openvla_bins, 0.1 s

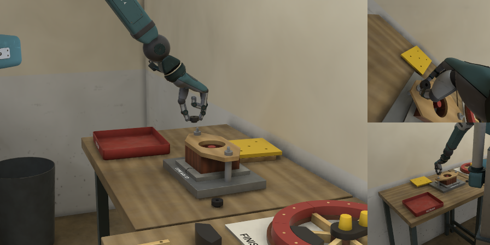R 31 -18 1524, 1 97 25, 96 -8 28, 13, tips 15 28 124, 15 67 125, 7 44 63. Base. Camera 1361, 0 -97 -24

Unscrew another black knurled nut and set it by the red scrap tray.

116 127 132 128 125 127 0 128 128 128 128 128 128 128 128 128 128 128 128
